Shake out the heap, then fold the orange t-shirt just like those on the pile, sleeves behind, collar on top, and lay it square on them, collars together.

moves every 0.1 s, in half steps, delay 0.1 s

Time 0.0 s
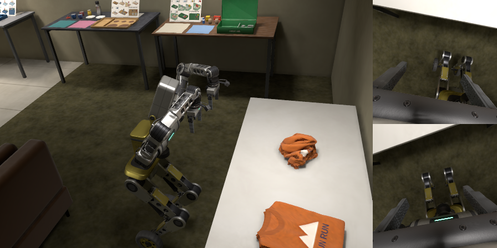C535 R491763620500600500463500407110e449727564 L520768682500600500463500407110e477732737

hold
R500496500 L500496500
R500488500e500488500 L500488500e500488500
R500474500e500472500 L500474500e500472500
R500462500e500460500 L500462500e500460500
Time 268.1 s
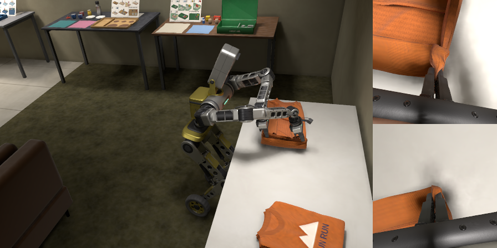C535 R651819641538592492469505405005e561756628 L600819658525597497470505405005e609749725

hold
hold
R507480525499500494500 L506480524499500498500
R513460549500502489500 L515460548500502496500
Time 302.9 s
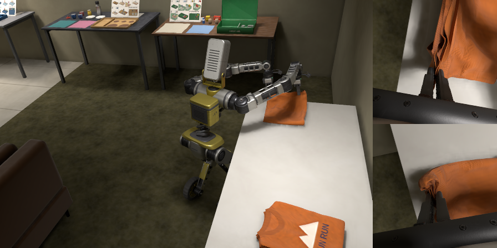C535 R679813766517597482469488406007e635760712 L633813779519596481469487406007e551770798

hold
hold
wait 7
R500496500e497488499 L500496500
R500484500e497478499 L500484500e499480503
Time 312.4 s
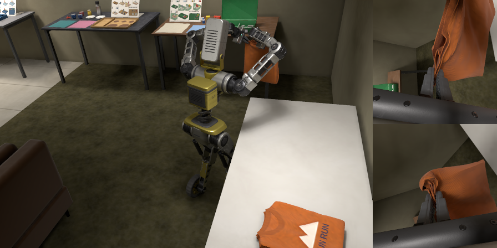C535 R629729794565565540455575451007e617699704 L593729826564565540456575450007e493713829

B466500501
B460500501
B454500501
B449500500
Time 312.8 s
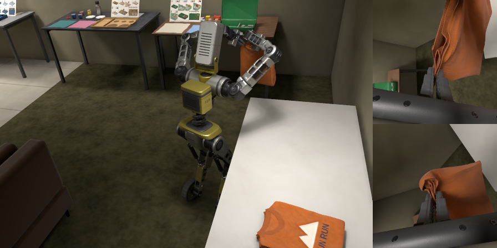C535 R618729782565565540455575451007e606699692 L582729814564565541456575451007e481713816

L499498498 B445500500
B441500501
B437500501
B433500501
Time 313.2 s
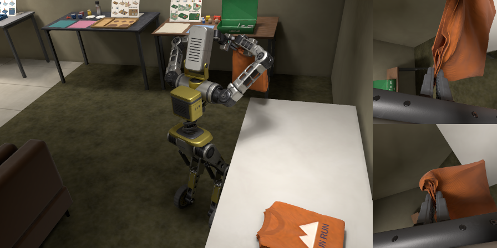C535 R600729763565565540456575451007e588699673 L564729796564565541456575451007e464713797

B431500501
B429500501
B428500501
R500498500 B427500501
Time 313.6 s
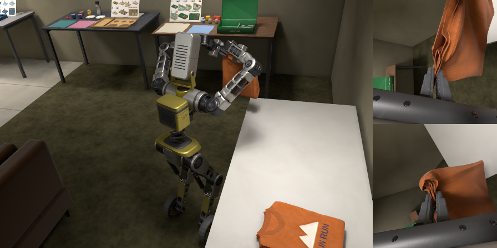C535 R579729741565565540456575451007e568699651 L543729773564565541456575451007e443713774

B427500501
B428500501
B430500501
B432500501
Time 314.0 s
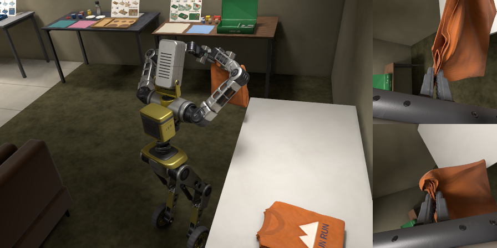C535 R558729718565565541456575451007e547699628 L522729750564565541456575450007e421713751

B434500500
B438500500
B442500501
B446500501
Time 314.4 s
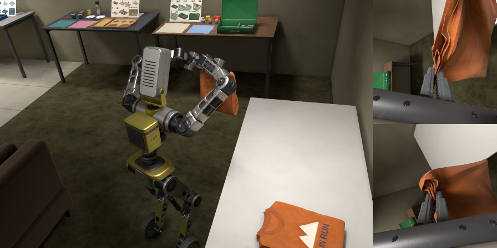C535 R540729697565564541456575451007e529699607 L504729729564565541456575450007e403713730

B451500501
B456500500
B462500500
B469500500
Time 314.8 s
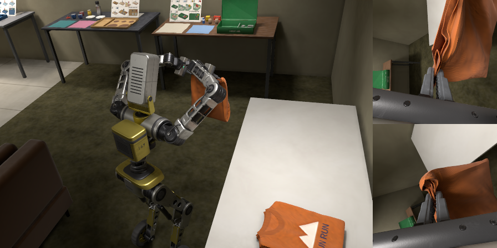C535 R526729683565564541456575451007e516699593 L490729715564565541456575450007e390713716

B475500501
B481500501
B488500500
hold
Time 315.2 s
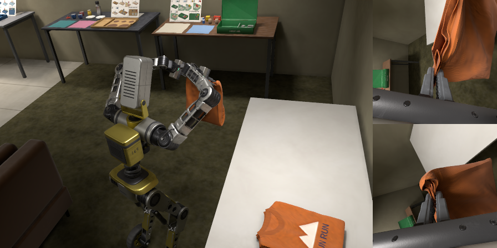C535 R520729676565564541456575451007e510699587 L484729708564565542457575450007e384713709

B499500495
B499500486
B497500475
R500498496 L500498496 B495500464
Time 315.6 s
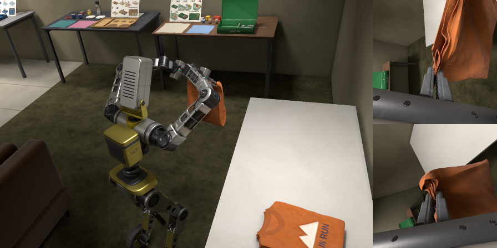C535 R523729672566565538454575452007e509699582 L488729705566565539455575452007e388713710

L501500497500502500500 B494500454
B493500445
R501500497 L502500499 B492500438
B491500432
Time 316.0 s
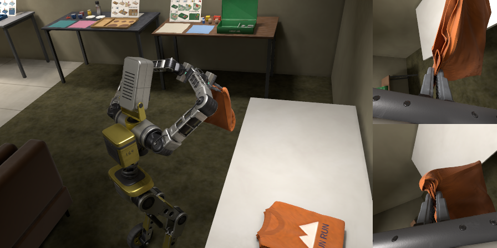C535 R532729650571565527447575460007e503699563 L503729688571565527447575460007e404713709

B491501427
B491501423
B490501421
L499498498 B490501421
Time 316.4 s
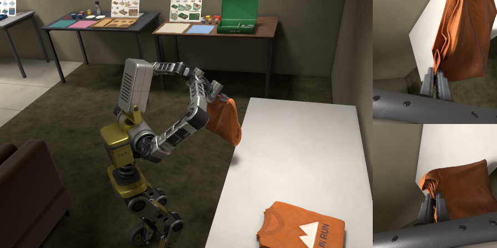C535 R537729617576564510440575473007e490699539 L518729661575565510439575473007e427713704

R499498498 B490501422
B491500425
B492500429
B492501435
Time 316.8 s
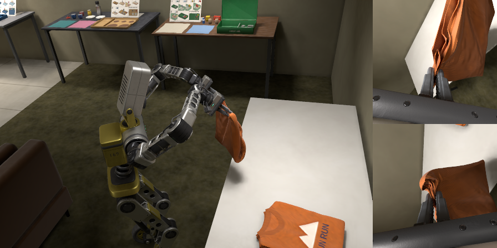C535 R535729583576564493435575488007e471699519 L526729631576565493435575488007e447713693

L499500503 B493501443
B494500451
R501500502 B495500460
B496500470
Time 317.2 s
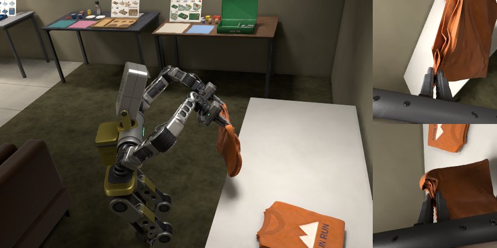C535 R529729562574564481434575498007e456699508 L528729610574565481434575498007e459713684

R499500503 L499500503 B498500481
R500500504 B500500491
R502500504 L502500504 B506500492
B517500481
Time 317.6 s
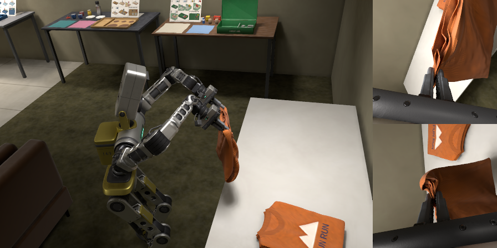C535 R528729557573564478434575501007e453699506 L528729605573565478434575501007e463713682

B531499465
R504504494 L505504496 B543498450
L504504494 B552497440
B558497433
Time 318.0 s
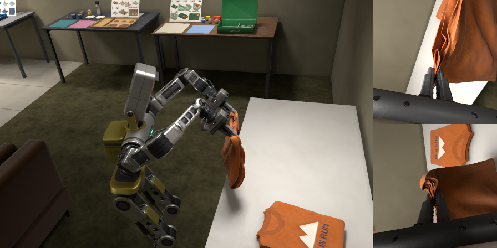C535 R539729537570564468435575510007e458699497 L546729585569565468435575510007e492713670

B561496429
R501500497 B560496429
B557496433
R497498499 B551497440
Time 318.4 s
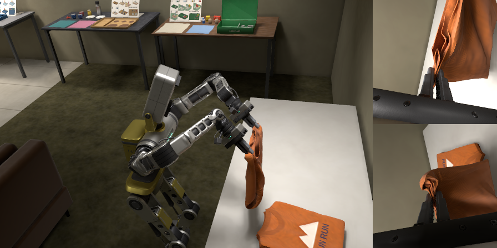C535 R550729504561564454438575523007e462699482 L567729550561565455438575523007e532713644

B542498451
R499498503 B530499464
L497496503 B517499479
B508499493
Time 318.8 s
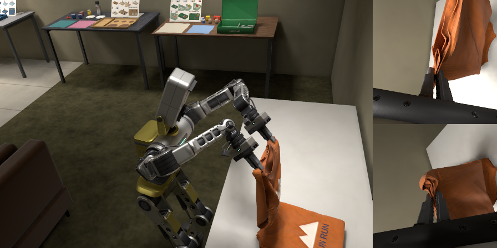C535 R554729486556565448441575530007e463699474 L576729529555565448441575530007e551713627

R498496505 L498496505 B513500500
B528501501
B542500500
B546500500
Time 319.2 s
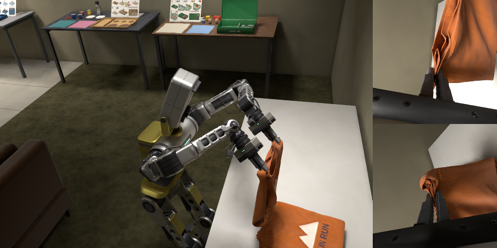C535 R563729482556564448442575530007e473699470 L585729525556565448441575530007e561713622

B540500500
B525500500
hold
hold
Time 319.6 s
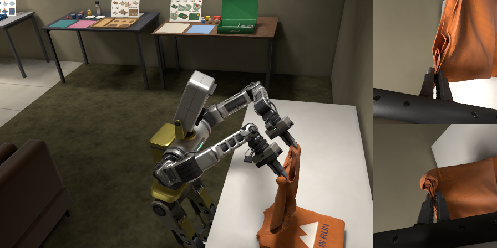C535 R574729476555565448441575530007e484699464 L596729519555565448441575530007e571713617

hold
hold
hold
hold
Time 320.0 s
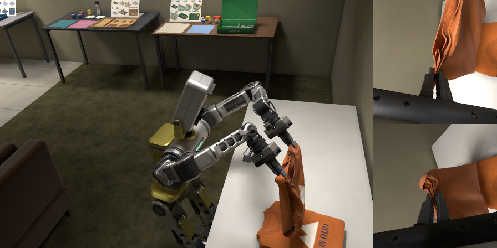C535 R573729476556564448441575530007e483699465 L595729519556565448441575530007e571713617

hold
hold
hold
hold
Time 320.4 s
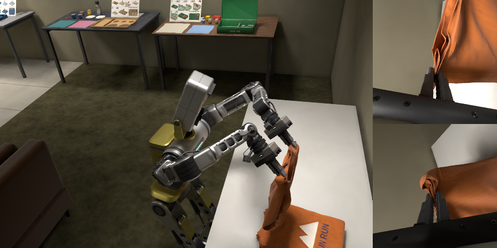C535 R573729476556564448441575530007e483699465 L595729519556565448441575530007e571713617

hold
hold
hold
hold
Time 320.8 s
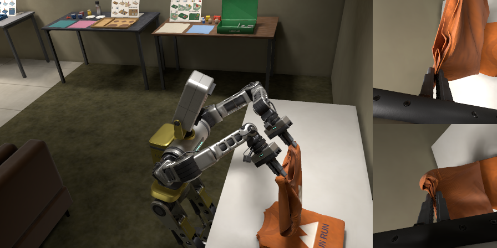C535 R573729476556564448441575530007e483699464 L595729519556565448441575530007e571713617

hold
hold
hold
hold
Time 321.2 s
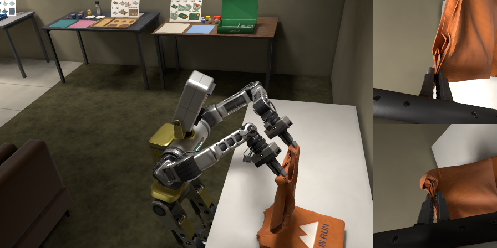C535 R573729476556564448441575530007e483699464 L595729519556565448441575530007e571713617

hold
hold
hold
hold
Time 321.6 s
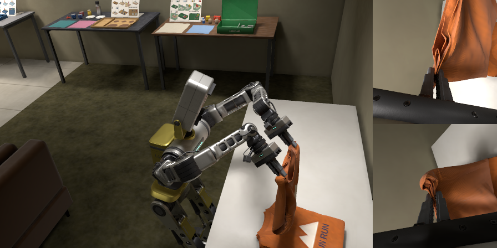C535 R573729476556564448441575530007e483699464 L595729519556565448441575530007e571713617

hold
hold
hold
hold
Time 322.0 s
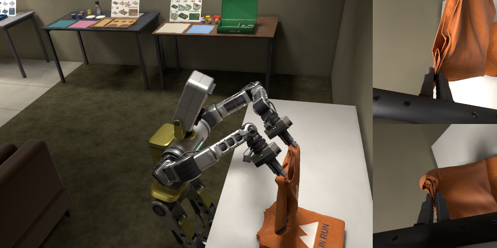C535 R573729476556564448441575530007e483699464 L595729519556565448441575530007e571713617

hold
hold
hold
hold
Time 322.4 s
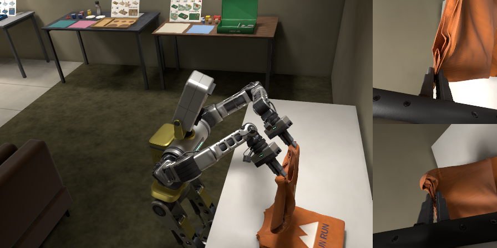C535 R573729476556564448441575530007e483699464 L595729519556565448441575530007e571713617

hold
hold
hold
hold
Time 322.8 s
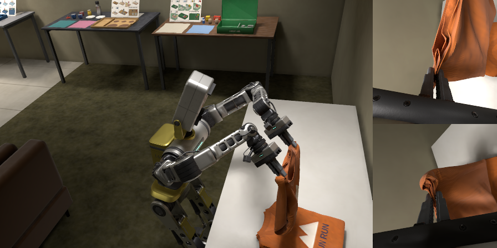C535 R573729476556564448441575530007e483699464 L595729519556565448441575530007e571713617

hold
hold
hold
hold
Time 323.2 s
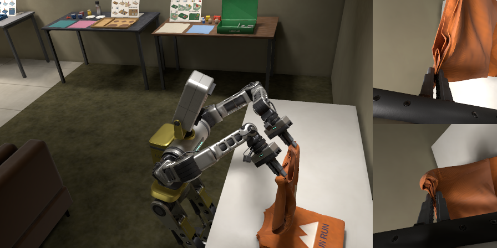C535 R573729476556564448441575530007e483699464 L595729519556565448441575530007e571713617

R504500498 L504500498
R519506489498500496500 L519506489498500496500
R534512478498500495500 L534512478498500495500
R545514473497500493500 L544514471497500493500
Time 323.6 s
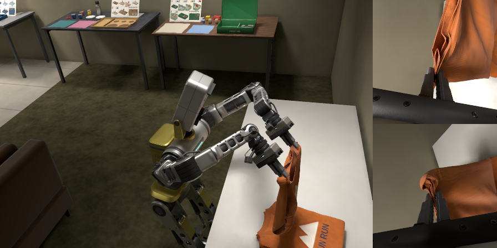C535 R577730474557563447443577529007e485700464 L599730517557563447443576529007e571714616

R545512473497500493500 L545512473497500493500
R543512474497500493500 L543512474497500493500
R543512474496500491500e520512504 L543512474496500491500
R543514474496500491500e520510504 L543512474496500491500
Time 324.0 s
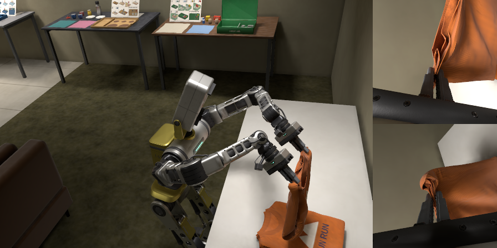C535 R587733468560558445447580527007e490703464 L608733511560559446447580528007e573718611

R543512474497500493500e521514504 L544512476495500494500
R542512472497500493500e523518503 L543512474495500494500
R544512471497500493500e524518505 L545512473496500491500
R543512474496500491500 L543510474496500491500
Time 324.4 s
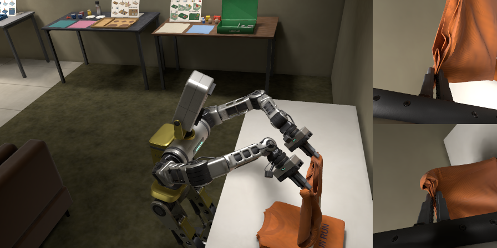C535 R596736462563554444451584525007e495707465 L618736505563553444451584525007e574721606

R543512474496500491500 L543512474497500493500
R543512474497500493500 L543514474497500493500
R543512474497500493500 L543512474496500491500
R543512474496500491500 L543512474496500491500e499512470
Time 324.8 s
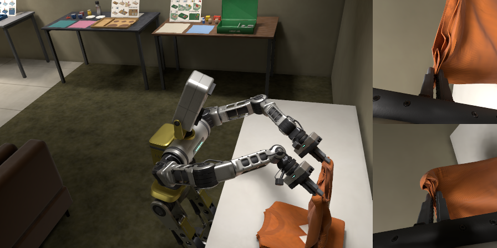C535 R606739456566549443456587523007e501712467 L628739499566548443456587523007e575725600

R543512474496500491500 L543512474497500493500e497510469
R543512474497500493500 L542510472495500494500
R543512474497500493500 L543512474495500494500
R543512474496500491500e529522520 L543512474497500493500
